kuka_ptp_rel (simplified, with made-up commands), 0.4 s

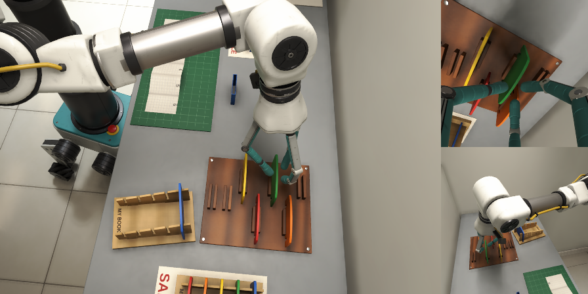R joints 42 20 -45 77 24 -92 21, 689 -233 85, 22 -19 -96, 95 24 18, 21, tips 0 -17 199, 14 8 199, -14 9 199. Torso joints 522. Base. Camera 649 -512 698, -13 42 -90, 94 33 2

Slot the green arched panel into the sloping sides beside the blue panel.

PTP_REL {A1 -0.29, A2 -0.22, A3 -0.22, A4 -0.82, A5 -0.26, A6 0.95, A7 0.02}
GRIP(10.9)
SET_thumb({thumb_x 0.0, thumb_y 5.9, thumb_z 0.0})
SET_index({index_x -4.2, index_y -2.8, index_z 0.0})
SET_middle({middle_x 6.0, middle_y -3.6, middle_z 0.0})
